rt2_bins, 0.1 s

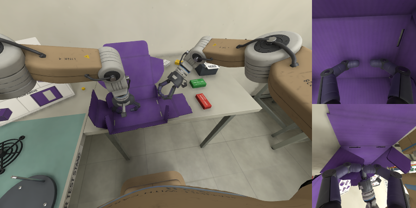R 484 -86 855, -26 68 -69, -96 -22 15, 3, tips 0 -14 124, 0 5 120. L 461 79 798, 16 1 -99, -8 100 0, 22, tips 0 21 126, 0 -18 127. Base. Head -9 50. Camera 106 -11 1274, 63 -10 -77, -15 -99 0

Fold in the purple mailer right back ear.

0 131 136 125 130 108 127 251 128 127 130 128 131 130 128 128 128 128 128 128 198 128 128 128 128 128 128 128 128 128 128 128
